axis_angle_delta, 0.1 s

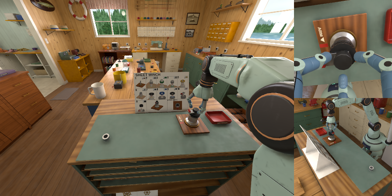R 499 -104 149, 1 0 -100, -59 -81 0, 46, tips 0 -31 147, 27 15 147, -27 16 147. Base. Head -2 34. Camera 70 207 523, 82 -3 -57, -4 -100 0

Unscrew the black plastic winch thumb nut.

position: 0.0 0.0 -0.8; rotation: -0.17 -0.95 0.27 0.1; gripper: 4.6; thumb: 0.0 0.0 0.0; index: 0.0 0.0 0.0; middle: 0.0 -0.1 0.0
